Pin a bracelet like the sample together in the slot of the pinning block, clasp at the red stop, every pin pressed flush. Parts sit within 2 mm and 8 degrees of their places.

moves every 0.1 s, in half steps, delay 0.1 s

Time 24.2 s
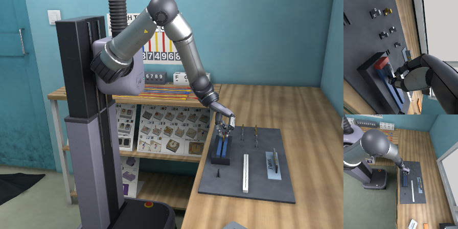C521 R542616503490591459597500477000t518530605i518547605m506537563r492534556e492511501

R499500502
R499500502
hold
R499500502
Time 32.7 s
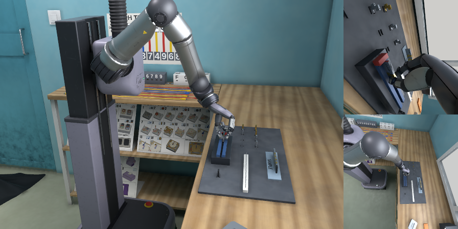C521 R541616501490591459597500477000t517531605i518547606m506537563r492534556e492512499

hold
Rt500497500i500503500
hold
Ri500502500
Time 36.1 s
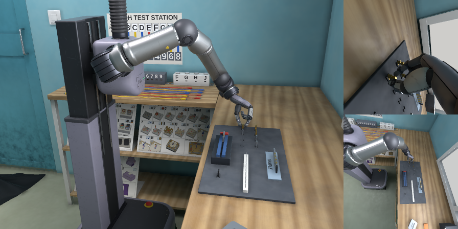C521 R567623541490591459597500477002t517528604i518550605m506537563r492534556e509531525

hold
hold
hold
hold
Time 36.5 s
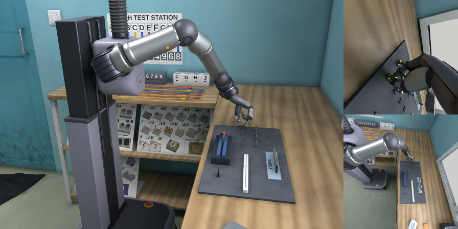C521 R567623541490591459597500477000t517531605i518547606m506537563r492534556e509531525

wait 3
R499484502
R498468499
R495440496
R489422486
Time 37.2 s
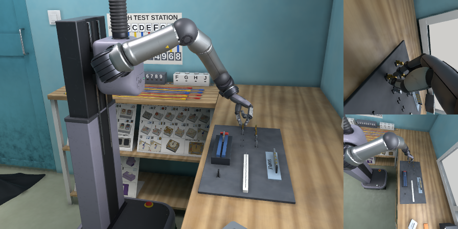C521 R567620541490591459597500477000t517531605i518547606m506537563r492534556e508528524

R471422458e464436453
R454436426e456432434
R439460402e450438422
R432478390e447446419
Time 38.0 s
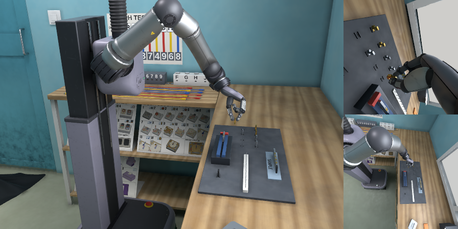C521 R552607515490591459597500477000t517531605i518547606m506537563r492534556e492511503

R441502407
R449506424
R463510446
R476512465
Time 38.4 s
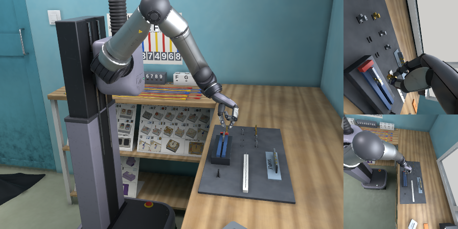C521 R542608500490591459597500477000t517531605i518547606m506537563r492534556e485509493

R487510481
hold
hold
hold
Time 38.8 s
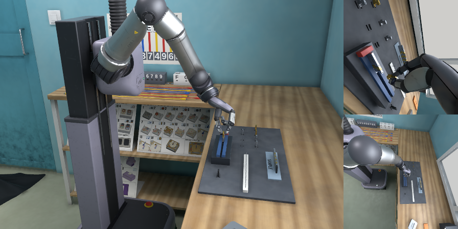C521 R540609496490591459597500477000t517531605i518547606m506537563r492534556e484509492

hold
R499506502
R499514502
R499522502
R499526502
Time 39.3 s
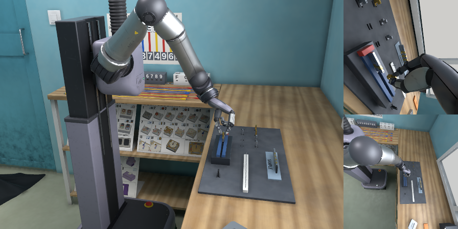C521 R540611496490591459597500477000t517531605i518547606m506537563r492534556e485511492

R499524502
R499522502
R499516502
R501510503
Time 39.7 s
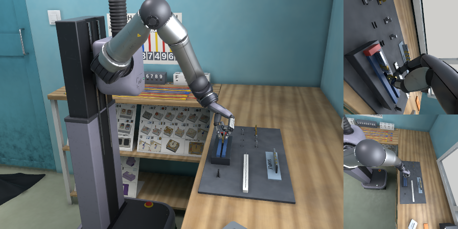C521 R540615496490591459597500477000t517531605i518547606m506537563r492534556e488513491

R502504505
R501502507
R501500512
R501500512
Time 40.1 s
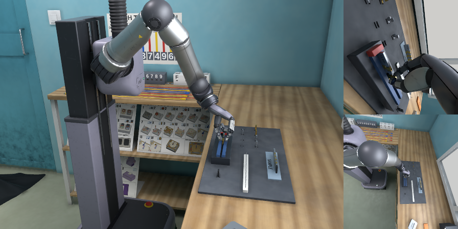C521 R540616497490591459597500477000t517531605i518547606m506537563r492534556e489514492

R501498512
R501498512
R500500509
hold
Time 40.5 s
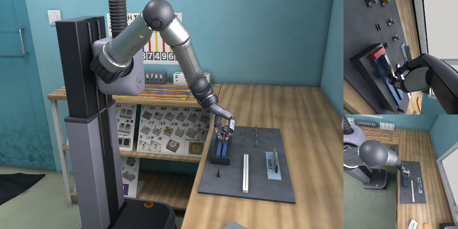C521 R540616498490591459597500477000t517531605i518547606m506537563r492534556e489514493

hold
hold
R499500502
hold
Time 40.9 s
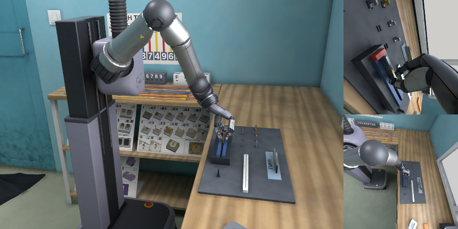C521 R540616499490591459597500477000t517531605i518547606m506537563r492534556e489514493

hold
Rt500497500i500503500
hold
hold
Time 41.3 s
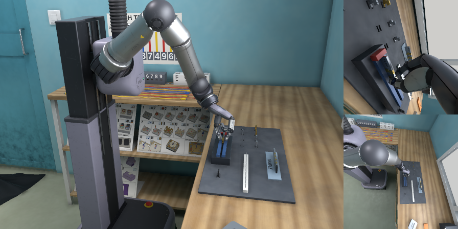C521 R540616499490591459597500477001t517529605i518548605m506537563r492534556e490514493

hold
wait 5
R499484502
R502470505
R517458525
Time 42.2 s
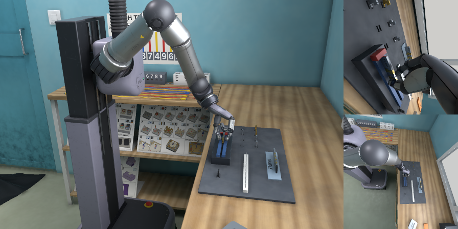C521 R540615498490591459597500477003t517528604i518550606m506537563r492534556e489513493

R537458550
R559468578
R576482598e549514566
R581494607e558528570
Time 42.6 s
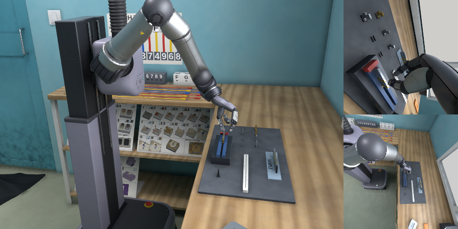C521 R547609506490591459597500477003t517528604i518550606m506537563r492534556e492511501

R578500608e556536570
R572510599
R562520586
R545538565
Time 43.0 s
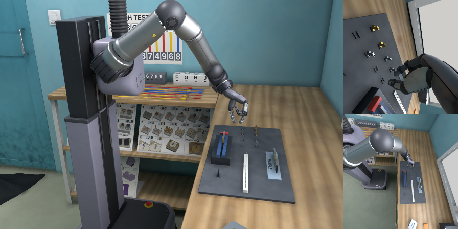C521 R559610522490590459597501477003t517528604i518550606m506537563r492534556e501518511

R529550542
R514556522
R507552510
R502542505
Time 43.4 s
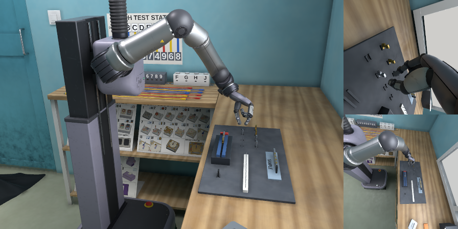C521 R564618529490591459597501477003t517528604i518550606m506537563r492534556e506525517

R499530502
hold
hold
hold
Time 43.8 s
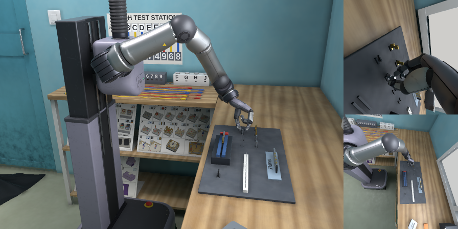C521 R565623529490591459597500477003t517528604i518550606m506537563r492534556e507527518

hold
Rt500503501i500497500
hold
Rt500503500i500497500
hold
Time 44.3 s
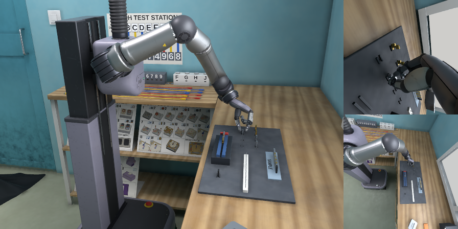C521 R565623529490591459597500477000t517530605i518548606m506537563r492534556e507527518

hold
hold
hold
hold
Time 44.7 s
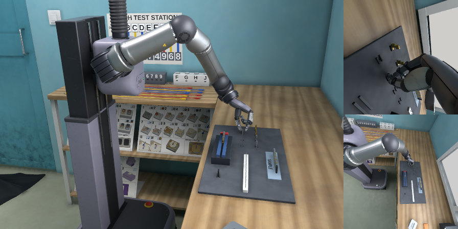C521 R565623529490591459597500477000t517531605i518547606m506537563r492534556e507527518

hold
R499484502e497494492
R498466499e491482487
R494438495e479462479
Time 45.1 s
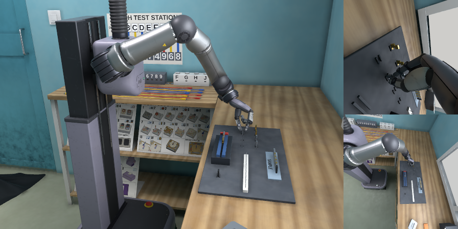C521 R565621529490591459597500477000t517531605i518547606m506537563r492534556e507526517

R486420483
R466422454
R444438426
R428464401500502500500e437444425
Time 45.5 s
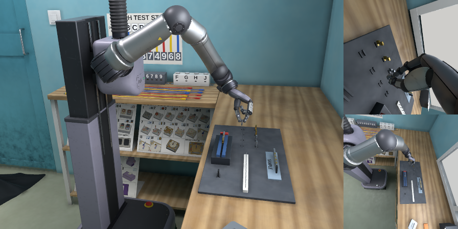C521 R560609523490591459597500477000t517531605i518547606m506537563r492534556e500517511

R420482391e435456420
R420494391e437468421
R422498396e437474425
R431502409e442484434
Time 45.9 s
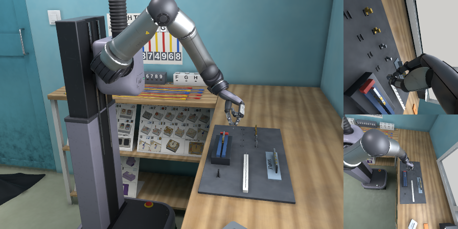C521 R548607506490591459597500476000t517531605i518547606m506537563r492534556e490510498

R443506423e452492445
R457510445
R471512463
R484510482
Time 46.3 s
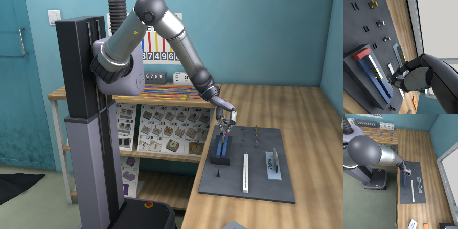C521 R540609495490591459597500476000t517531605i518547606m506537563r492534556e483509491

R493506492
hold
hold
hold
R499506502499498497500
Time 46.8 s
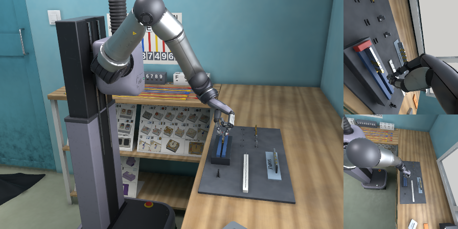C521 R539610494490591459597500476000t517531605i518547606m506537563r492534556e483510490

R501512503499496497500
R499520502500494496500
R499524502500494496500
R499524502
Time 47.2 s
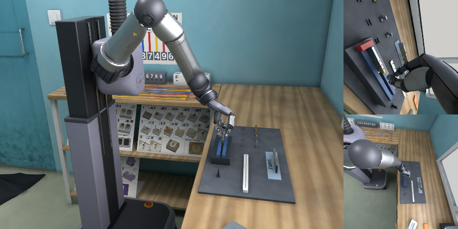C521 R539612494492591459598499478000t517531605i518547606m506537563r492534556e484512489

R499522502
R499516502498498499500
R501510503
R500506504
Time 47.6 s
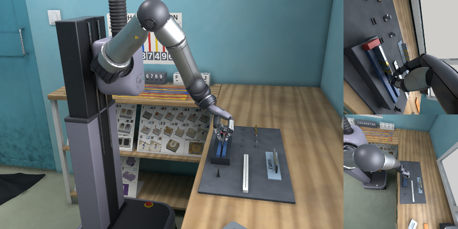C521 R539615494494591458598497480000t517531605i518547606m506537563r492534556e486514488

R503502508
R502500510
R501498512
R501498512
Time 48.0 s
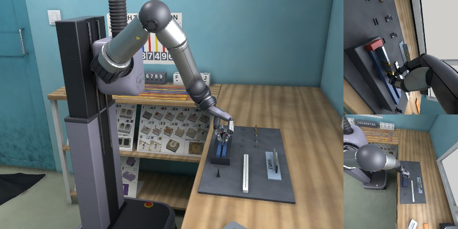C521 R540616495494591458598497480000t517531605i518547606m506537563r492534556e487514489

R501500512
R500500509
hold
hold
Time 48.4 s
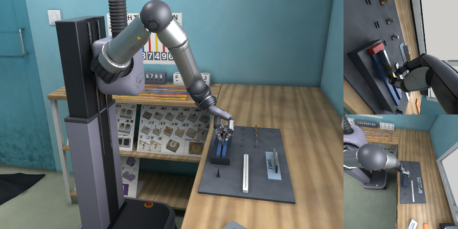C521 R540616496494591458598497480000t517531605i518547606m506537563r492534556e488514489

R499500502
hold
hold
R499500502
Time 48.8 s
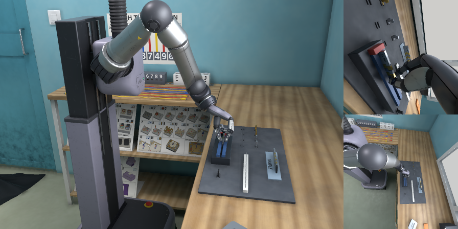C521 R540616496494591458598497480000t517531605i518547606m506537563r492534556e488515489

hold
hold
Rt500497500i500503500
hold
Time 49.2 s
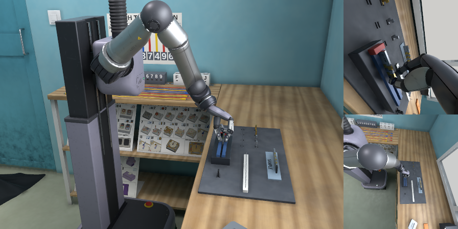C521 R540616496494591458598497480000t517531605i518547606m506537563r492534556e488515489

hold
hold
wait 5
R499484502
R503470503500502500500
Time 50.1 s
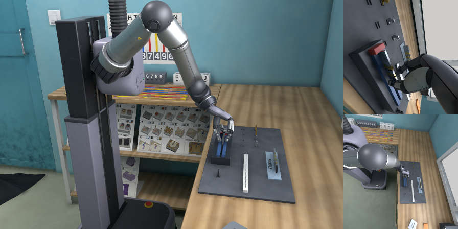C521 R540616496494591458598497480003t517528605i518550606m506537563r492534556e488514490

R520460518
R544458538
R571468561499502502500
R590480578501502503500
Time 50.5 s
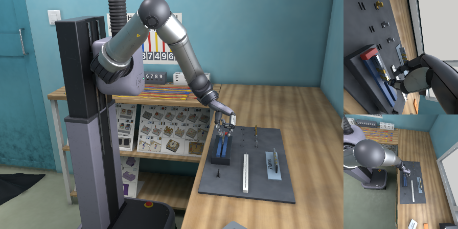C521 R544610499494591458598497479003t517528605i518550606m506537563r492534556e488511494

R601492588
R605496592
R602500589502502501500e560546565
R595502585e556552561
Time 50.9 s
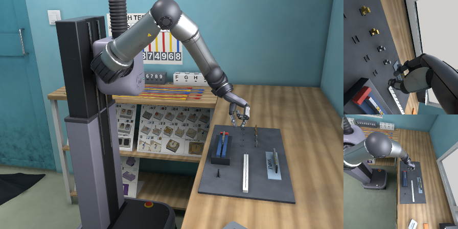C521 R560609512492591458598499478003t517528605i518550606m506537563r492534556e498516506

R584512576e552558555
R572524564500502500500
R553540548
R532552530
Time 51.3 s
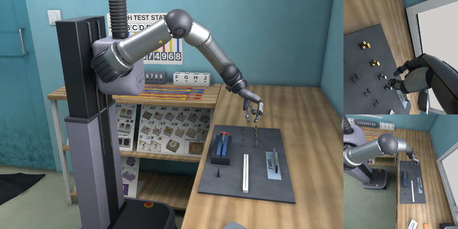C521 R574611524490591459597500477003t517528605i518550606m506537563r492534556e506526514

R517552516500500500500
R506548507
R501538503
R499528502
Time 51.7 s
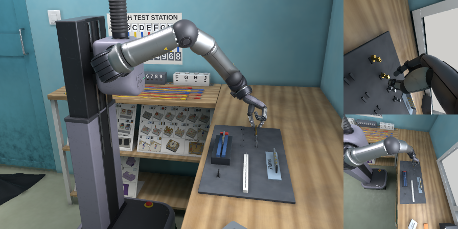C521 R577620526490591459597500476003t517528605i518550606m506537563r492534556e509532517

R499516502
hold
hold
hold
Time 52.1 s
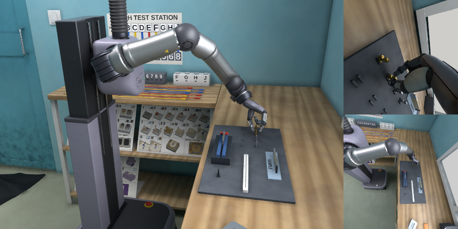C521 R577623526490591459597500477003t517528605i518550606m506537563r492534556e510534518

Rt500503500i500497500
hold
hold
hold
hold
